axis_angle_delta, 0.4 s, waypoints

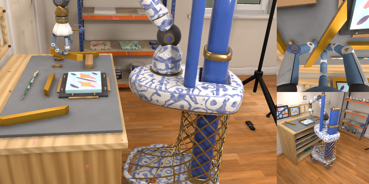R 559 54 907, 4 -3 -100, 25 97 -2, 17, tips 0 -22 147, 10 9 144, -10 9 144. Base. Camera -79 1377 1391, 17 -88 -43, -98 -21 3

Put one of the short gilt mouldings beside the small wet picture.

position: -9.3 2.4 -1.2; rotation: -0.06 0.04 1.00 27.8; gripper: 0.3; thumb: 0.0 0.9 -0.4; index: -0.2 -0.5 -0.2; middle: 0.2 -0.5 -0.2
base: 0.0 0.0 0.0
